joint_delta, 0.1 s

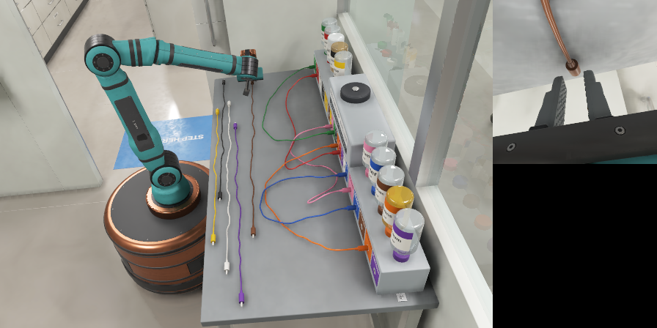R joints -23 -12 127 53 61 -99, 448 337 34, -7 73 -68, -99 -10 0, 22. Camera 733 -1285 1031, -16 72 -68, 99 12 -11

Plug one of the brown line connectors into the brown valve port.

R486511508510482488500
